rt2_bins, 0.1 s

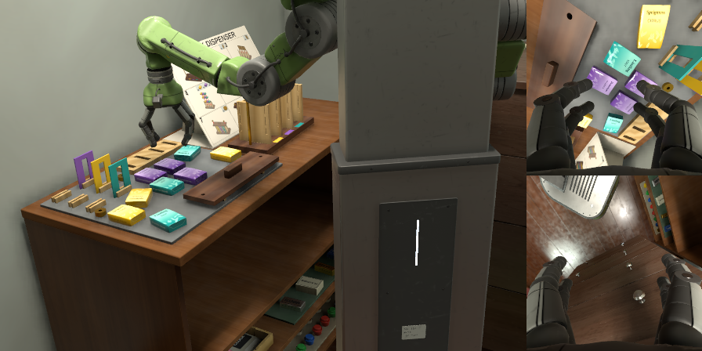R 369 -195 149, -1 0 -100, 87 50 0, 126, tips 18 -74 147, 18 74 147, -18 74 147, -18 -74 147. L 301 490 133, 5 -1 -100, 8 100 -1, 60, tips 18 38 147, 18 -38 147, -18 -38 147, -18 38 147. Base. Camera -1165 266 672, 91 0 -41, -3 -100 -7

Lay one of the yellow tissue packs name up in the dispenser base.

0 128 128 128 128 128 128 0 128 128 128 128 128 128 128 128 128 128 128 128 114 138 118 128 128 129 133 128 128 128 128 128 128 128 128 128 128 128 128 128 128 128
